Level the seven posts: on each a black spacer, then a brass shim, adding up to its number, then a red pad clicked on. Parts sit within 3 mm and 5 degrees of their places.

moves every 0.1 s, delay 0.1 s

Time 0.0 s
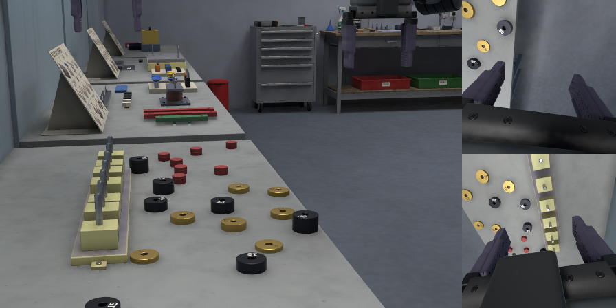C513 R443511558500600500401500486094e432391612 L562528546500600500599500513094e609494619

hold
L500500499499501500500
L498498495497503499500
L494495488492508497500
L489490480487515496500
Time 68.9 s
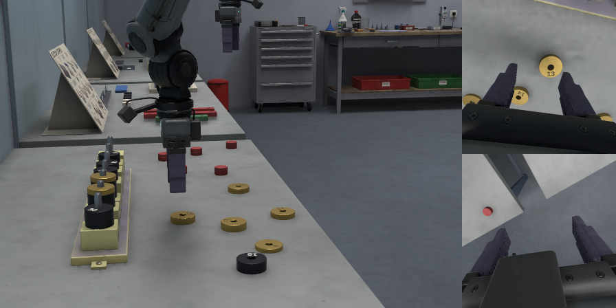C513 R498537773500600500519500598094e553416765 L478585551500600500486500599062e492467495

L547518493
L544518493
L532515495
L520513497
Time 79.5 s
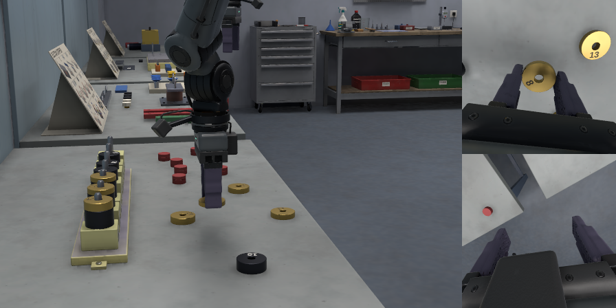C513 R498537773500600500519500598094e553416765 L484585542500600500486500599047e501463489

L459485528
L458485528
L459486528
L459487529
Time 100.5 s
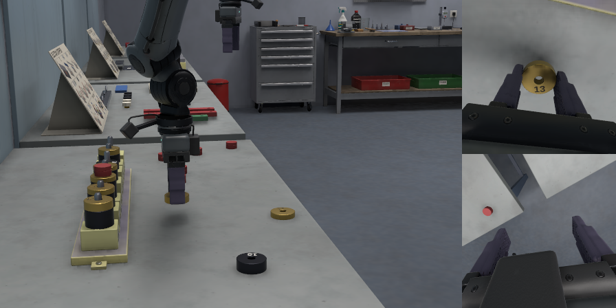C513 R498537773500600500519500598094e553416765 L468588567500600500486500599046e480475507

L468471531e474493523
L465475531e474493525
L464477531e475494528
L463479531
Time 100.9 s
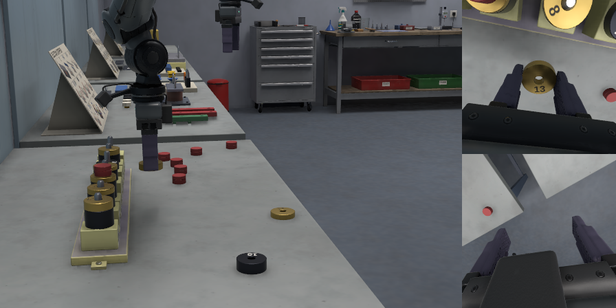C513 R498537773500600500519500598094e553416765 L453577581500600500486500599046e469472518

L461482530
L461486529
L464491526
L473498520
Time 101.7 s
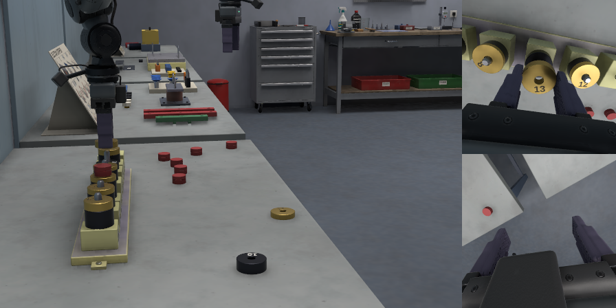C513 R498537773500600500519500598094e553416765 L432572597500600500486500599046e459472536

hold
L500504500
L500508500
L500509500
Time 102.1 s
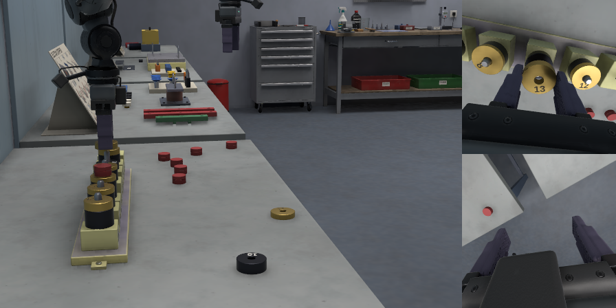C513 R498537773500600500519500598094e553416765 L432574597500600500486500599046e459473537

L500509500
L499510500
L500512500
L500510500
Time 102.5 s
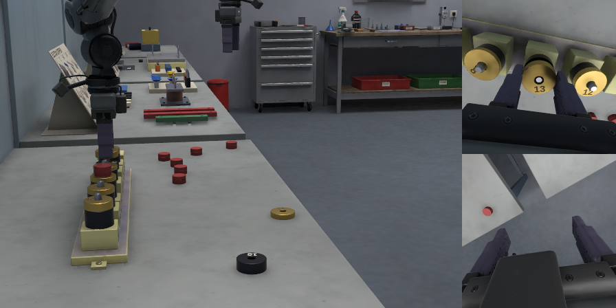C513 R498537773500600500519500598094e553416765 L432579597500600500486500599046e459475538

L500506500
L500502500
hold
hold
L500500500500500500516
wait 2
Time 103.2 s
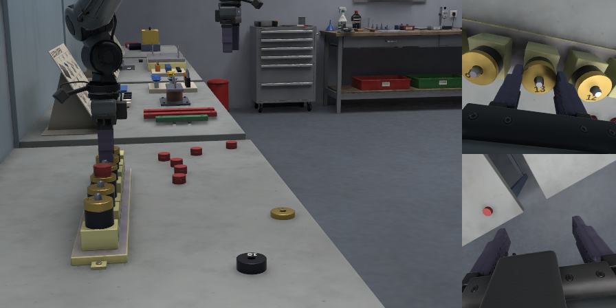C513 R498537773500600500519500598094e553416765 L432580597500600500486500599046e459476538

hold
hold
hold
L500494501
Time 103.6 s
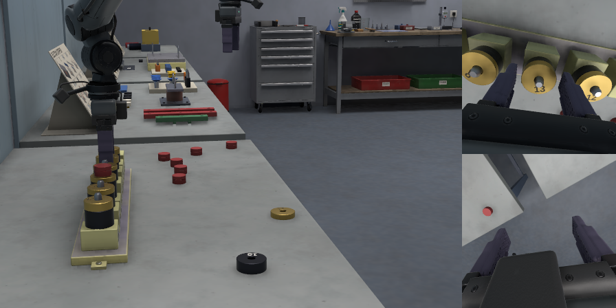C513 R498537773500600500519500598094e553416765 L432580597500600500486500599062e459476538

L502482502
L508476508
L519480517
L528492526500500499484e496500511
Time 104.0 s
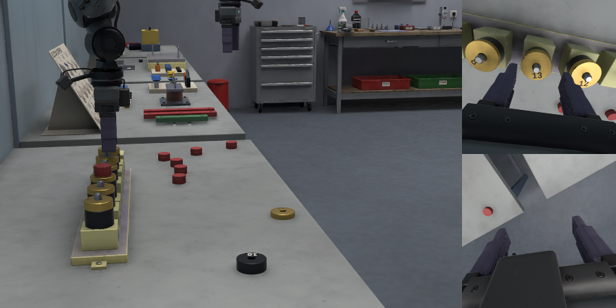C513 R498537773500600500519500598094e553416765 L436572601500600500486500599062e458473538

L531507530e496508519
L532517530e498515523
L533520530500500500500
L532520530
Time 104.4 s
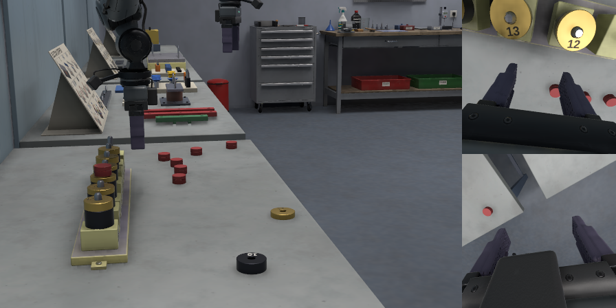C513 R498537773500600500519500598094e553416765 L450578614500600500486500599050e458479547

L532521529
L530522528
L528522525
L521521519
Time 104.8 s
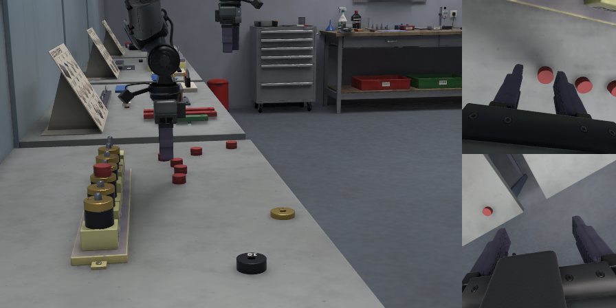C513 R498537773500600500519500598094e553416765 L464587626500600500486500599046e460488559

L512520511
L504515504
hold
L500501500
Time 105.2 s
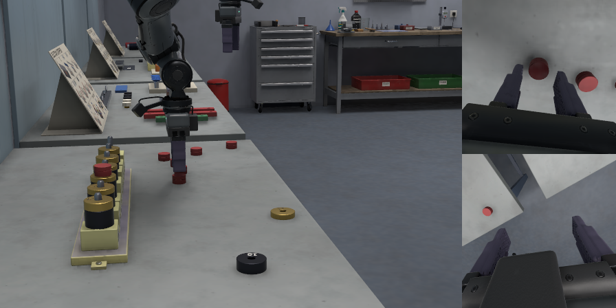C513 R498537773500600500519500598094e553416765 L467593629500600500486500599046e462492563

hold
hold
L500512500
L500522500500500500460
L501518500500500500460
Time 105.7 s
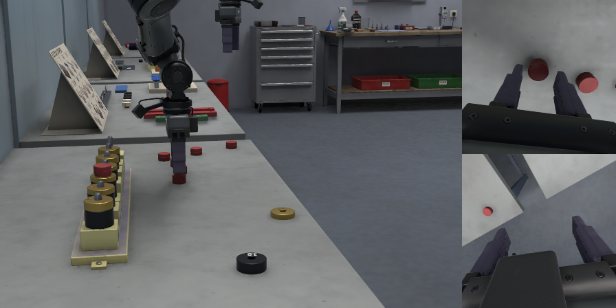C513 R498537773500600500519500598094e553416765 L467597629500600500486500599046e463494564

L500508500500500500460
L499502500500500500461
hold
hold
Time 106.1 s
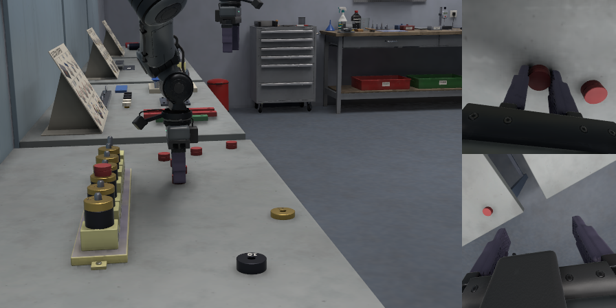C513 R498537773500600500519500598094e553416765 L467600629500600500486500599031e464495564

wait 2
L498491491
L496481481
L493476469
L492476461e495479461
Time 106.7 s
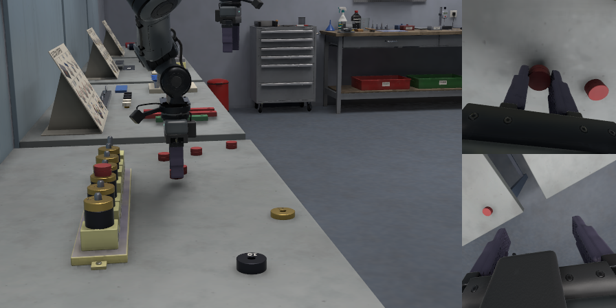C513 R498537773500600500519500598094e553416765 L465594621500600500486500599031e462491555

L491477457
L490479455
L490482454
L491483454
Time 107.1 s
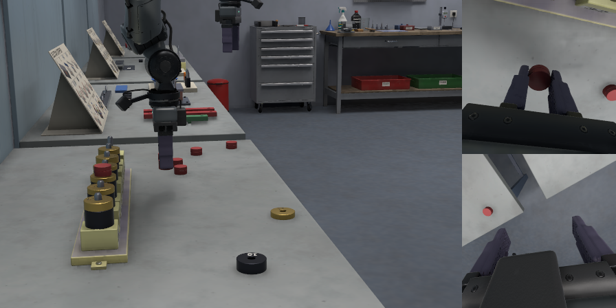C513 R498537773500600500519500598094e553416765 L461584601500600500486500599031e463481536

L490484454
L490485454
L490486453
L490487453
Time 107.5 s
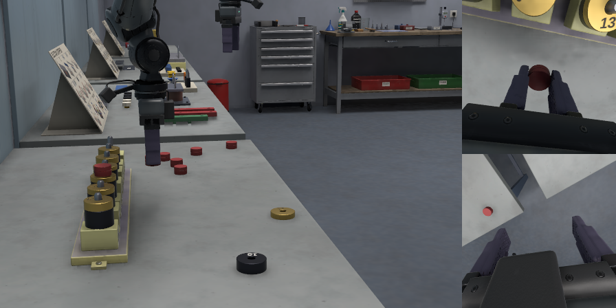C513 R498537773500600500519500598094e553416765 L456577581500600500486500599031e469473517

L490488453e520479467
L490489452
L490490452
L490491451
